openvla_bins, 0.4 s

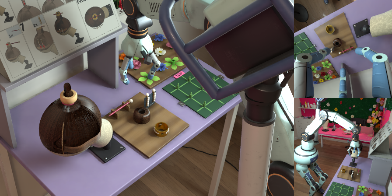R -35 -77 1440, -5 74 67, -99 -13 8, 73, tips 0 -45 146, 38 22 146, -38 22 147. Base. Camera 1158, 5 -73 -68

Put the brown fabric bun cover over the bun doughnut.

139 170 186 128 130 130 131 128 128 128 128 128 128 128 128 128 128 128 128
